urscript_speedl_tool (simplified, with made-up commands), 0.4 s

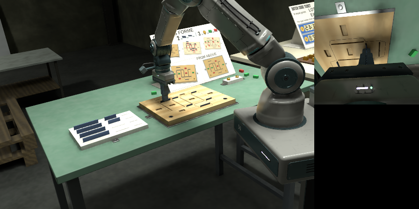R -12 479 1229, 0 100 0, -49 0 87, 1. Base. Camera 517, -4 38 92, 100 10 0

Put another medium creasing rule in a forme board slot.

speedl(in_tool([0.001, 0.000, 0.006, 0.00, 0.00, 0.00]), a=5)
rq_move(218)
set_base([0.000, 0.000, 0.000])
